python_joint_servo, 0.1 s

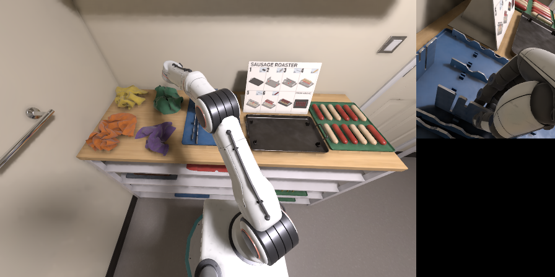R joints -31 49 58 -69 103 99, 733 231 931, 20 1 -98, 2 -100 0, 1, tips 21 55 178, 34 77 179, 9 77 179, -14 57 94, -31 56 85. Torso joints 477. Base. Head 3 53. Camera 16 162 1535, 60 3 -80, 5 -100 0
arm.servo_j([-0.543, 0.856, 1.019, -1.205, 1.790, 1.732])
arm.gripper.move(0.001)
arm.move_thumb(0.021, 0.055, 0.178)
arm.move_index(0.034, 0.077, 0.179)
arm.move_middle(0.009, 0.077, 0.179)
arm.move_ring(-0.014, 0.057, 0.094)
arm.move_little(-0.031, 0.056, 0.085)
torso.move(0.477)
base.move(0.000, 0.000, 0.000)
head.move(0.051, 0.926)

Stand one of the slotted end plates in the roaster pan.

arm.servo_j([-0.543, 0.859, 1.014, -1.206, 1.792, 1.729])
arm.gripper.move(0.000)
arm.move_thumb(0.022, 0.066, 0.174)
arm.move_index(0.033, 0.074, 0.177)
arm.move_middle(0.009, 0.073, 0.176)
arm.move_ring(-0.014, 0.057, 0.091)
arm.move_little(-0.030, 0.056, 0.083)
